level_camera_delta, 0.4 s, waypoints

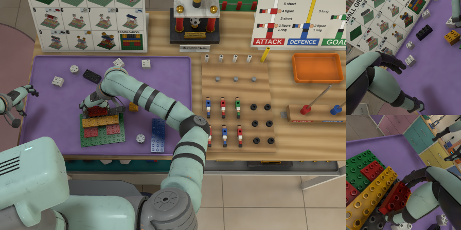R -265 1090 423, -1 100 0, -99 -1 -15, 58, tips 13 5 104, 20 76 105, 5 76 105. L -481 1026 418, 0 100 1, -31 1 -95, 66, tips 13 0 105, 20 -79 105, 5 -79 106. Base. Camera 1949, 0 94 35, 100 0 0

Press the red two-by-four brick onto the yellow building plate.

R502500499500500499485t501519499i499490500m500490499 L501499500500500500501t500499500i500501500m500501500 B500500500
